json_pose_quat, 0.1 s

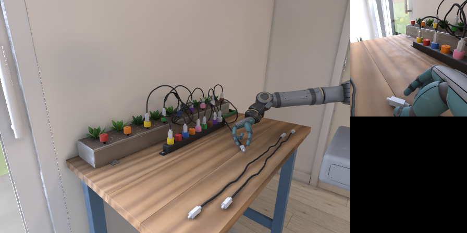R 431 74 22, -44 55 -71, 80 59 -4, 13, tips 12 21 104, 13 58 105, 5 37 62. Base. Camera 128 773 354, 65 -70 -30, -73 -68 -1
{"arm": {"position": [0.431, 0.074, 0.022], "rotation": [0.350, -0.423, -0.821, -0.156], "gripper": 0.013, "thumb": [0.012, 0.021, 0.104], "index": [0.013, 0.058, 0.105], "middle": [0.005, 0.037, 0.062]}, "base": [0.000, 0.000, 0.000]}

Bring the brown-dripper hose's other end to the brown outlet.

{"arm": {"position": [0.429, 0.079, 0.009], "rotation": [0.349, -0.423, -0.821, -0.156], "gripper": 0.014, "thumb": [0.012, 0.022, 0.104], "index": [0.012, 0.058, 0.105], "middle": [0.005, 0.036, 0.062]}}
